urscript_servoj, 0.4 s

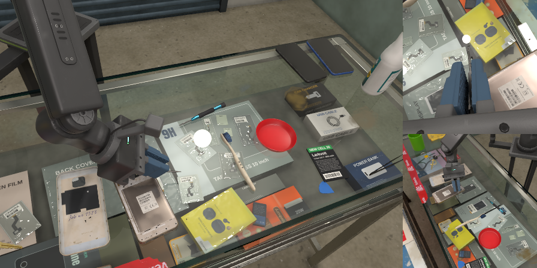R joints 42 42 84 61 53 71, 467 -280 46, 66 35 -67, 48 -88 1, 8. Camera 609 -551 537, -16 60 -79, 92 38 10
servoj([0.7324, 0.7401, 1.4577, 1.0596, 0.9249, 1.2374])
rq_move(233)

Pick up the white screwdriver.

servoj([0.8232, 0.7068, 1.5155, 0.9423, 1.0628, 1.1254])
rq_move(239)
